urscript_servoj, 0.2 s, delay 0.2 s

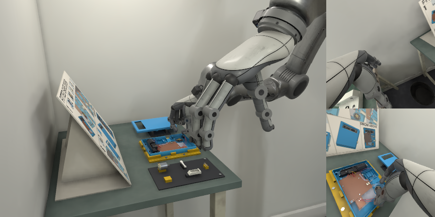R joints 0 23 -10 104 -13 -84 86, 526 -445 48, 17 6 -98, 37 -93 1, 7, tips 17 34 122, 18 69 124, 7 47 80, -11 43 71. L joints 69 38 -62 92 -136 79 -114, 673 49 252, 0 0 -100, -100 0 0, 104, tips 9 10 133, 25 -112 135, 6 -113 135, -11 -113 131. Torso joints 856. Base. Camera 924 383 410, -36 -89 -29, -92 39 -4
servoj([-0.0019, 0.3972, -0.1784, 1.8089, -0.2330, -1.4647, 1.4956]) # right
rq_move(237) # right
set_thumb([0.017, 0.034, 0.122]) # right
set_index([0.018, 0.069, 0.124]) # right
set_middle([0.007, 0.047, 0.080]) # right
set_ring([-0.011, 0.043, 0.071]) # right
servoj([1.1970, 0.6630, -1.0737, 1.6113, -2.3799, 1.3764, -1.9813]) # left
rq_move(0) # left
set_thumb([0.009, 0.010, 0.133]) # left
set_index([0.025, -0.112, 0.135]) # left
set_middle([0.006, -0.113, 0.135]) # left
set_ring([-0.011, -0.113, 0.131]) # left
set_torso([0.856])
set_base([0.000, 0.000, 0.0000])

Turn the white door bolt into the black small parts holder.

servoj([-0.0476, 0.5664, -0.2667, 1.8837, 0.0276, -1.1908, 1.1911]) # right
rq_move(236) # right
set_ring([-0.011, 0.043, 0.072]) # right
servoj([1.1970, 0.6624, -1.0738, 1.6096, -2.3800, 1.3757, -1.9822]) # left
